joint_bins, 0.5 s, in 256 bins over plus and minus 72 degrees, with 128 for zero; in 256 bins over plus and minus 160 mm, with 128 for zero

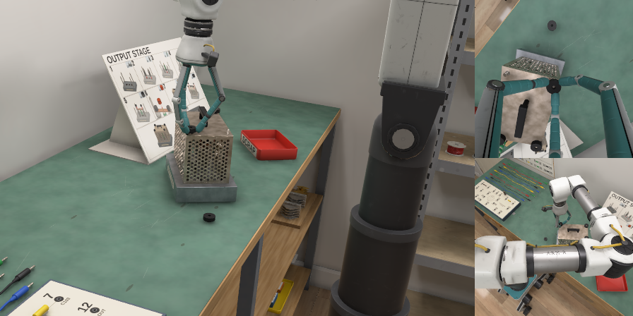R joints 74 52 -91 106 -104 80 -141, 446 -181 174, 1 0 -100, 96 28 1, 19, tips 0 -16 197, 14 8 198, -13 10 198. Torso joints 540. Base. Camera 8 906 560, 27 -89 -36, -94 -32 9

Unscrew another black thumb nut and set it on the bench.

128 128 128 127 129 128 125 39 128 118 130 140 135 131 118 137 131 128 128 128 128
